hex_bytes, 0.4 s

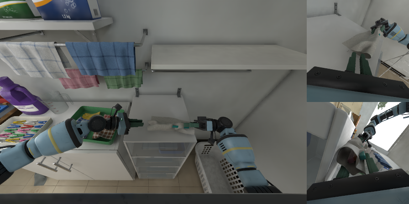R 170 468 324, -100 -2 0, 2 -76 -65, 41. L -70 464 330, 86 42 29, 37 -12 -92, 13. Base. Head 0 43. Camera 1397, 0 68 73, 100 0 0

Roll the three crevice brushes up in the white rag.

8537FD8087EC8015A1B4C800800800800800800E26800800800800800
